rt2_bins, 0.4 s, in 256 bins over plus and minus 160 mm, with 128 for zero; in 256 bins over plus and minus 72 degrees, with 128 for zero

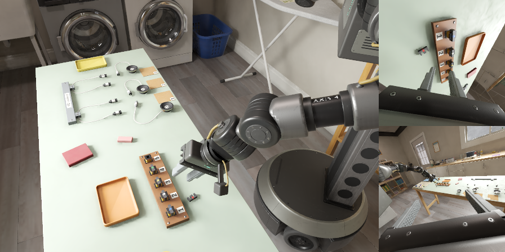R 438 -97 315, 15 98 -14, 99 -15 -3, 110. L 447 670 73, 58 1 -82, 76 37 54, 33. Camera 258 1101 654, 28 -70 -66, -93 -37 0

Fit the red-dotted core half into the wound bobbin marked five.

0 128 128 128 128 128 128 0 104 140 115 80 150 158 178
